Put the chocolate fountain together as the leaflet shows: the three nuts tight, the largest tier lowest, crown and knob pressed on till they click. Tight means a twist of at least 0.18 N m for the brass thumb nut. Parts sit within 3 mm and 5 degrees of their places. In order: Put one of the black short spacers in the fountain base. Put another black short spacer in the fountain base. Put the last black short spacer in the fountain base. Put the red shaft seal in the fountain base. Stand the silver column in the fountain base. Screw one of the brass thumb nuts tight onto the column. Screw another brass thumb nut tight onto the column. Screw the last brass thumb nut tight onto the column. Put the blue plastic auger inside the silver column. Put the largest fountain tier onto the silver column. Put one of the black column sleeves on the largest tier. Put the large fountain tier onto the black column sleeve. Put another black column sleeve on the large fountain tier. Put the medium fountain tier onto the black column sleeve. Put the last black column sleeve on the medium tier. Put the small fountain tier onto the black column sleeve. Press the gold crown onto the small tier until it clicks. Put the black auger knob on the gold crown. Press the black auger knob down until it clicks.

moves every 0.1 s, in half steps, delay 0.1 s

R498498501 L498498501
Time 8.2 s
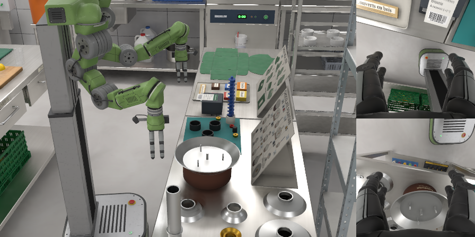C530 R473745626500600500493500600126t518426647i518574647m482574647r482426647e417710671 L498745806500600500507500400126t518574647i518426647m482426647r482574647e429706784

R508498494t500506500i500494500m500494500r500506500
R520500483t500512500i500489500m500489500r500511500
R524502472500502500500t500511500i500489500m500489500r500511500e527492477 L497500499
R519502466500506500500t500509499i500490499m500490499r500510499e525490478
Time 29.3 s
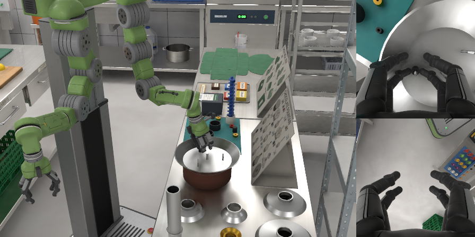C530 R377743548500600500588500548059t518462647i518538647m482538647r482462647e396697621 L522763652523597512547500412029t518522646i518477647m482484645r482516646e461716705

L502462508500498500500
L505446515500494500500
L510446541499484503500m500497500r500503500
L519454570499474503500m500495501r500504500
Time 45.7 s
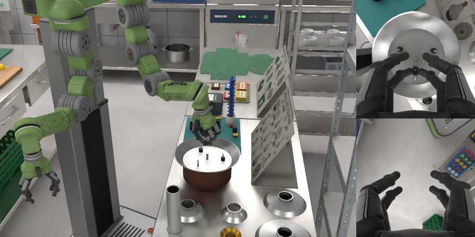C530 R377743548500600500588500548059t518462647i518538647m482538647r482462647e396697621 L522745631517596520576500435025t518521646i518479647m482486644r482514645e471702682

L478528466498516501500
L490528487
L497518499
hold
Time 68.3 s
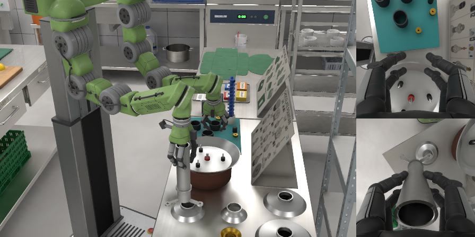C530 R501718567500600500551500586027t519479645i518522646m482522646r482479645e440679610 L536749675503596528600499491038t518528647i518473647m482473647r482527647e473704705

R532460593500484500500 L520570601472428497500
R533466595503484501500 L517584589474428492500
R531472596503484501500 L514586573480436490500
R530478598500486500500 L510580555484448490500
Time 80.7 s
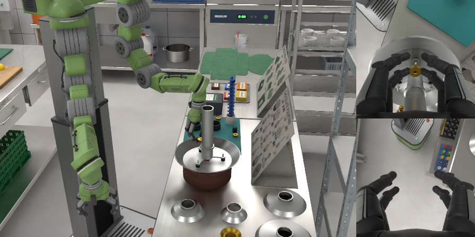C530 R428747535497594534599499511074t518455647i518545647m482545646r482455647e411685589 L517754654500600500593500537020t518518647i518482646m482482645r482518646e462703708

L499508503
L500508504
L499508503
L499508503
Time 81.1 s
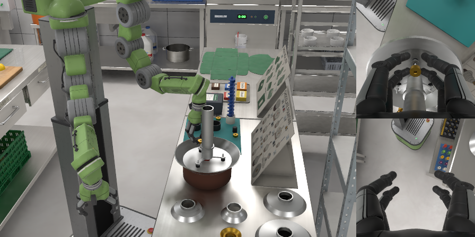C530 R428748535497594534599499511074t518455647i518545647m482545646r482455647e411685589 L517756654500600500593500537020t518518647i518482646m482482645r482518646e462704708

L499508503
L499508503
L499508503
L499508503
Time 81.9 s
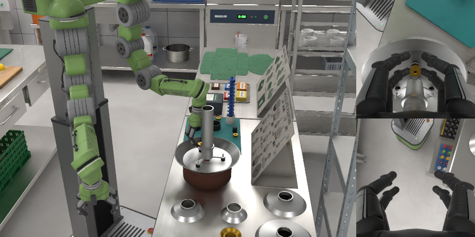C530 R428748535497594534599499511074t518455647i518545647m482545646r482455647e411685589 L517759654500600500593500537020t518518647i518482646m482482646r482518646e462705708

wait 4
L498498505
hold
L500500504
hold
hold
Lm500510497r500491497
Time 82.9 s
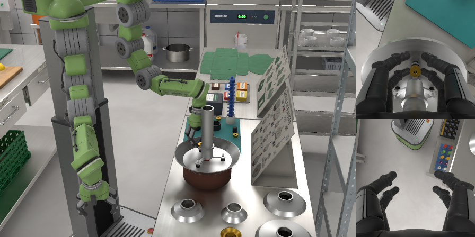C530 R428748535497594534599499511074t518455647i518545647m482545646r482455647e411685589 L517760654500600500593500537020t518518647i518482646m482481646r482518646e462705708

L500502504m500501500r500499500
Lt500501500i500499500m500499500r500501500
Lt500502500i500498500m500499500r500502500
Lt500503500i500497500m500499500
Lt500502500
L503498492495500498500
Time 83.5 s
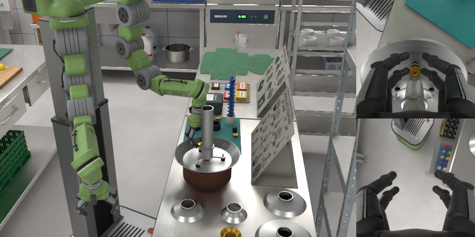C530 R428747535497594534599499511074t518455647i518545647m482545646r482455647e411685589 L517760655500600500593500537025t518521647i518479646m482479646r482520646e462705708

L509496482492500497500r500499500
L521496488492500497500t500501500
L529500504r500501500
L513500518501500502500
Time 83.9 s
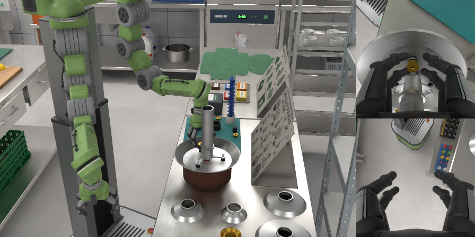C530 R428748535497594534599499511074t518455647i518545647m482545646r482455647e411685589 L521760652502600495593500537027t518521647i518479647m482478646r482519646e464705707

L493498532505500502500
L486496542510500502500
L486490546512500503500m500510498
L479490530511500504500m500514498
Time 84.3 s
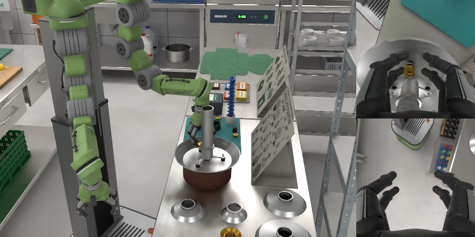C530 R428748535497594534599499511074t518455647i518545647m482545646r482455647e411685589 L519758658500600501593500537027t518522647i518479647m482471648r482521646e462705709

L468494508m500514497
L464498488m500505499r500500501
L468502478497500499500m500499500
L488508475492500497500m500496501
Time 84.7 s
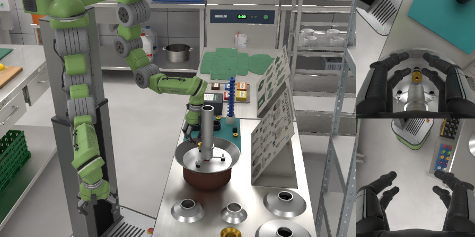C530 R428747535497594534599499511074t518455647i518545647m482545646r482455647e411685589 L512758657499600503593500537027t518522647i518479647m482482646r482521647e459705710

L505512473490500498500
L510506465490502498500
L511504462490502498500
L520502476r500488497
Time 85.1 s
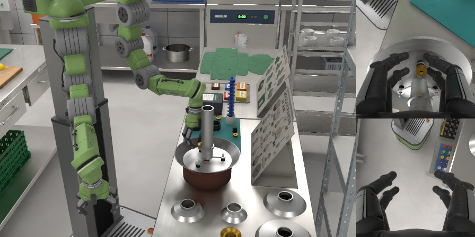C530 R428747535497594534599499511074t518455647i518545647m482545646r482455647e411685589 L515760651502600496593500537027t518522647i518479647m482479646r482529648e461705708

L530498497r500488497
L534496515r500496499
R498496505 L528500527r500501500
L511500533502500499500r500503501
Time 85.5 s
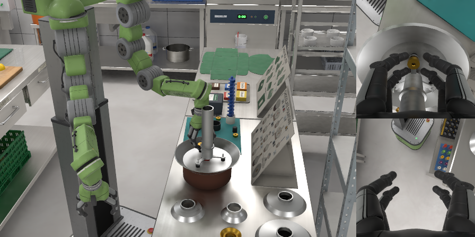C530 R428748535497594534599499510074t518455647i518545647m482545646r482455647e411685589 L521760651501600495593501537027t518522647i518479647m482479646r482519646e464705707

L492498535505500502500
L486496542511500504500
L489492543512500503500m500508498
L480490527510500502500m500512498
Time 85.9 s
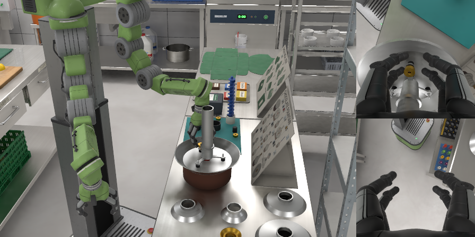C530 R428748535497594534599499511074t518455647i518545647m482545646r482455647e411685589 L519759658499600501593500537027t518522647i518479647m482470648r482521647e462705709

L468492506505500502500m500513497
L465498490m500505499
L468504479497500499500m500499500
L488508475493500499500
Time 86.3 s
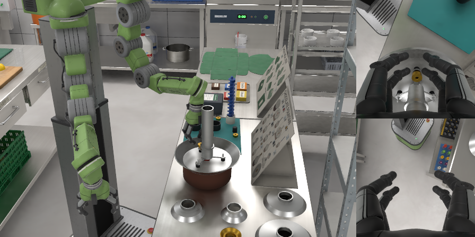C530 R428747535497594534599499511074t518455647i518545647m482545646r482455647e411685589 L512758657499600502593500537027t518522647i518479647m482481646r482522647e459704710

L505510473490500498500
L510508465489500496500
L511506462492502497500r500491499
L520500477493502499500r500488498
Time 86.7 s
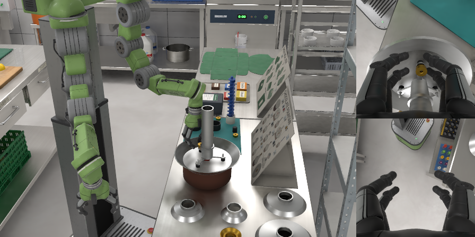C530 R428747535497594534599499511074t518455647i518545647m482545646r482455647e411685589 L514760651502600497593500537027t518522647i518479647m482479646r482529648e461705708

L531498496r500487497
L534498515r500497499
L528498527500500500500r500501500
L511498533503500501500r500503501
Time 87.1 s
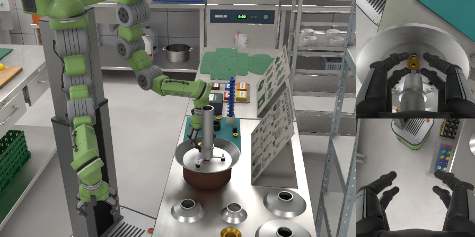C530 R428748535497594534599499511074t518455647i518545647m482545646r482455647e411685589 L521760652501600495593500537027t518522647i518479647m482479646r482519646e464705707

L492498535507500501500
L486496542512500503500
L488492541512502503500m500510499
L481490526508500503500m500513498
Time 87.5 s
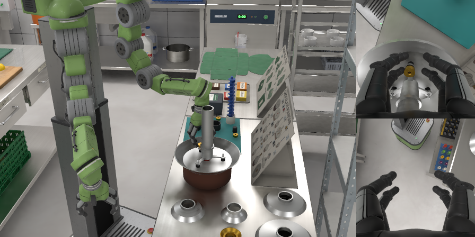C530 R428748535497594534599499511074t518455647i518545647m482545646r482455647e411685589 L519759658500600502593500537027t518522647i518479647m482471648r482521647e462704709

L468492506505500502500m500513498
L464498488501500502500m500505499
L468504479498500501500m500499500
L488508475495500498500m500497500
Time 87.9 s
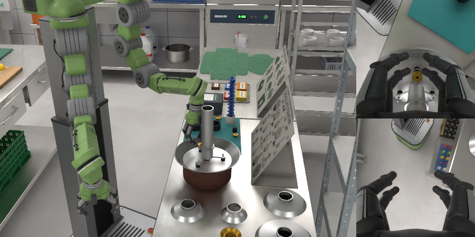C530 R428747535497594534599499511074t518455647i518545647m482545646r482455647e411685589 L512758657499600503593500537027t518522647i518479647m482481646r482522647e459704710

L505510473491500495500
L510508465488500497500m500498500
L509504463490502498500r500491498
L519502478493502499500r500488498
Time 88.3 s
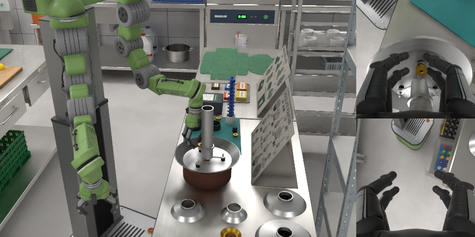C530 R428747535497594534599499511074t518455647i518545647m482545646r482455647e411685589 L514760651501600497593500537027t518522647i518479647m482479646r482530648e461705708

L531498496r500487497
L535498514r500496499
L530498526500500500500r500501500
L509498533503500501500r500503501
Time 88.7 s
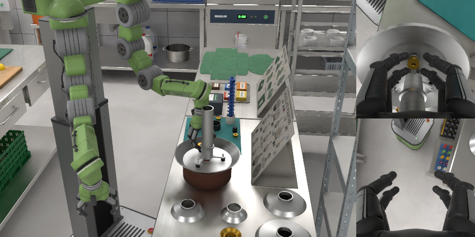C530 R428748535497594534599499511074t518455647i518545647m482545646r482455647e411685589 L521760652501600495593501537027t518522647i518479647m482478646r482519646e464705707

L491498533505500502500
L488502526m500504499
L494502516m500509498
L500500509502500499500m500511498
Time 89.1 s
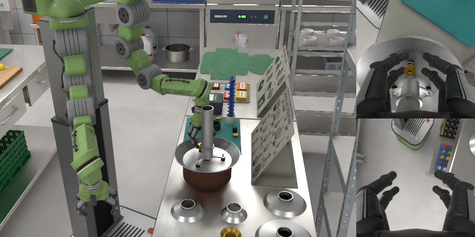C530 R428748535497594534599499511074t518455647i518545647m482545646r482455647e411685589 L519760655500600497593501537027t518522647i518479647m482471648r482521647e462705709

Lm500512498
L503500507m500514497
L504496518507500501500m500515497
L502490532512500501500m500517496
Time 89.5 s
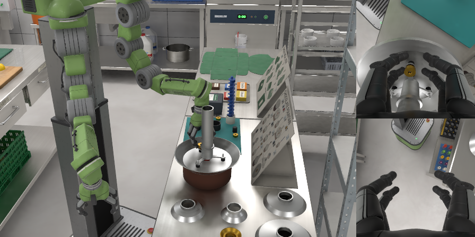C530 R428747535497594534599499511074t518455647i518545647m482545646r482455647e411685589 L519760657500600500593500536027t518522647i518479647m482470648r482521647e462704709

L488490526510498502500m500519496
L471492509507498501500m500519495
L464498493503500501500m500513496
L467504482497500499500m500502499
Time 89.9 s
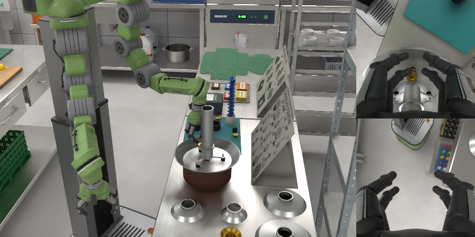C530 R428747535497594534599499511074t518455647i518545647m482545646r482455647e411685589 L514758659499600505593499537027t518521647i518479647m482488644r482521647e460704710

L486506475492500497500m500493502
L505510473490500498500m500490503
L512508468490500498500
L509502463492500497500m500495501r500494499
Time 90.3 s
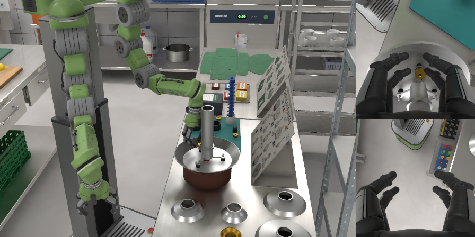C530 R428747535497594534599499511074t518455647i518545647m482545646r482455647e411685589 L514760653501600499593499537027t518522647i518479647m482481646r482528648e460704709

L518500476494500496500r500491498
L531498496495502498500r500490498
L535498513r500497499
L530498526500500500500r500501500e514506498
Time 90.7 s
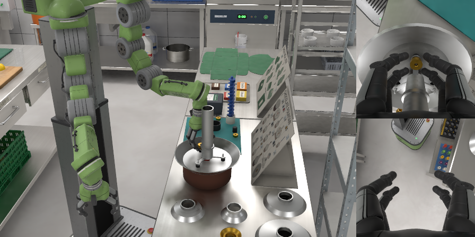C530 R428748535497594534599499511074t518455647i518545647m482545646r482455647e411685589 L520760650502600496593500537027t518522647i518479647m482478646r482520646e463704707

L512498532504500500500
L492498535507500501500
L484496543511500504500m500504499
L488492545511500506500m500511498
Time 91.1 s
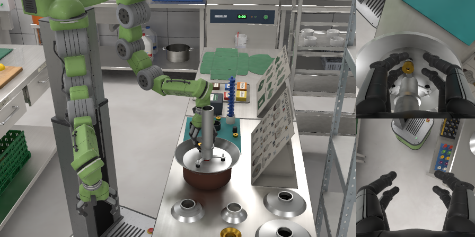C530 R428748534497594534599499511074t518455647i518545647m482545646r482455647e411685589 L520760656500600500593500537027t518522647i518479647m482467648r482521646e463705708

L483490530508500503500m500515497
L469494510505500502500m500516497
L463500491
L467504480500500500500m500500501
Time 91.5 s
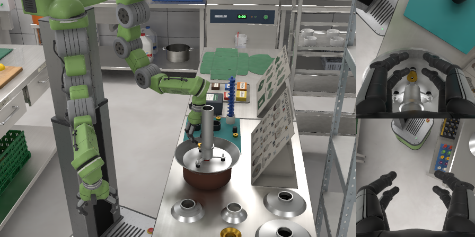C530 R428747535497594534599499511074t518455647i518545647m482545646r482455647e411685589 L514758659499600504593499537026t518521647i518479646m482483645r482521646e460704710

L486506474495500498500m500496501
L505510473489500496500
L512508468488500497500
L510504465490500498500r500493499
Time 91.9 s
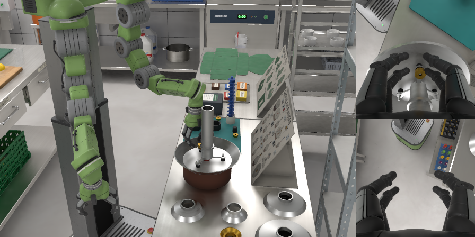C530 R428747535497594534599499511074t518455647i518545647m482545646r482455647e411685589 L514760653501600499593499537027t518522647i518479646m482479646r482529647e460705709

L520500476493502499500r500491499
L531498495r500490498
L535498513r500497499
L530498526r500501500
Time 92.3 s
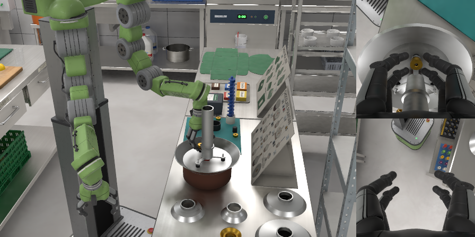C530 R428748535497594534599499511074t518455647i518545647m482545646r482455647e411685589 L520760650501600496593500537027t518522647i518479646m482479647r482520646e464705706

L512498532502500499500
L492498535507500501500
L484496543512500503500
L488492545512500503500m500510498
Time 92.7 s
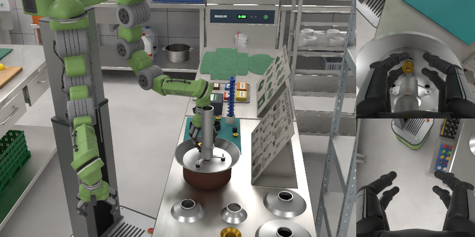C530 R428748534497594534599499511074t518455647i518545647m482545646r482455647e411685589 L520760656500600500593499537027t518522647i518479646m482468648r482521646e463705708

L483490530508500503500m500514497
L469492510505500502500m500515497
L463500491m500510498
L467504480498500501500m500501500
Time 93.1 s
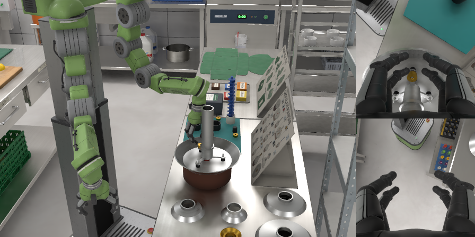C530 R428747535497594534599499511074t518455647i518545647m482545646r482455647e411685589 L515758659499600505593499537027t518521647i518479646m482482646r482521646e460704710

L486508475493500499500m500497501
L505510473489500496500m500496501
L512506468489500496500
L510504465492500497500r500494499
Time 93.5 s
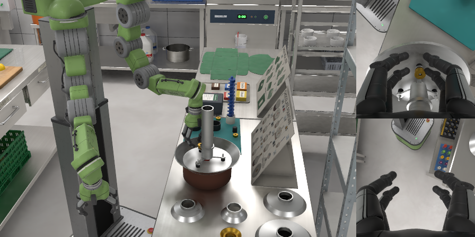C530 R428747535497594534599499511074t518455647i518545647m482545646r482455647e411685589 L514760653502600499593499537027t518522647i518479646m482480646r482529648e460705709

L520500476493500499500m500499500r500491499
L531498495r500490498
L535498513r500496499
L531498525r500501500
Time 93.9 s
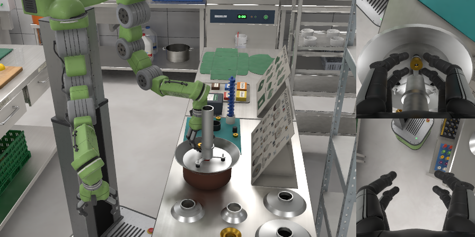C530 R428748535497594534599499511074t518455647i518545647m482545646r482455647e411685589 L520760650502600496593500537027t518522647i518479646m482479646r482520646e464705707

L512498532503500501500
L492498535507500501500
L484496543512502501500
L486492546512502503500m500510498
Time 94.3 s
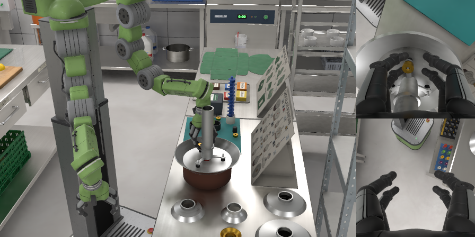C530 R428748534497594534599499511074t518455647i518545647m482545646r482455647e411685589 L520760656501600500593499537027t518522647i518479646m482467648r482522646e463704708

L481490531509500505500m500515497
L471492509m500515497
L465500492503500501500
L467504480500500500500m500500501
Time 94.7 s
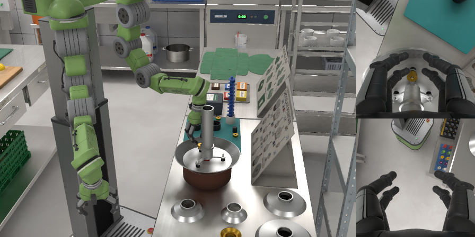C530 R428747535497594534599499511074t518455647i518545647m482545646r482455647e411685589 L515759659499600504593499537027t518521647i518479646m482482645r482522646e460704710

L484508474495500498500m500497501
L505510473489500496500m500496501
L512506468489500496500r500498500
L510504465490500498500r500493499
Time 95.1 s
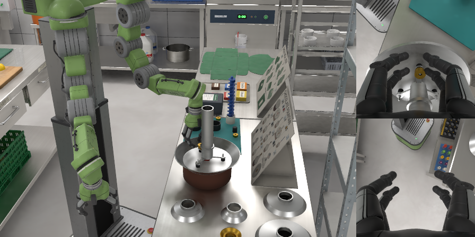C530 R428747535497594534599499511074t518455647i518545647m482545646r482455647e411685589 L514760653502600499593499537027t518521647i518479646m482479647r482529648e460705709

L520502476r500490498
L530498493495502498500r500490498
L523496502r500497499
L508498507r500501500
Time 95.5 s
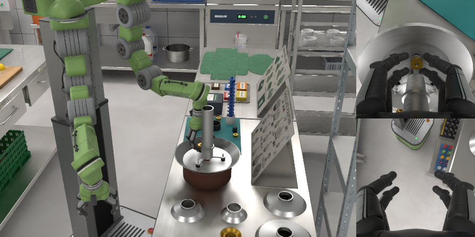C530 R428748535497594534599499511074t518455647i518545647m482545646r482455647e411685589 L519760649502600496593499537027t518521647i518479646m482479647r482519646e463705707

L499500507500500500500
hold
L501498502
L510498508
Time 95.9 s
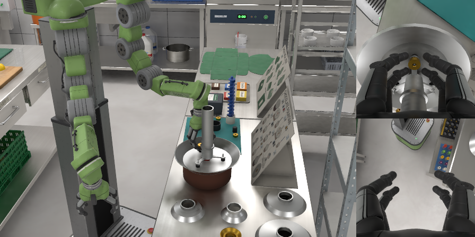C530 R428747535497594534599499511074t518455647i518545647m482545646r482455647e411685589 L519760650502600496593499537027t518521647i518479646m482479647r482521646e463705707

L519498518
L508500527503500501500
L491498533506500504500
L486496542509500505500
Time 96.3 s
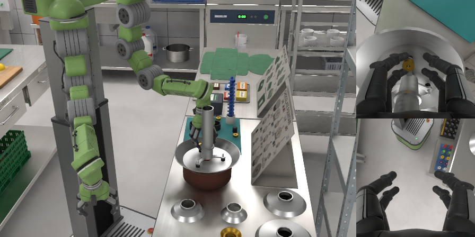C530 R428748535497594534599499511074t518455647i518545647m482545646r482455647e411685589 L521760653501600497593500537027t518521647i518479646m482472648r482521646e463704708

L488492545511500504500m500507498
L481490531510500502500m500512498
L469492510507500501500m500513497e490502502
L465498490503500501500e487504501
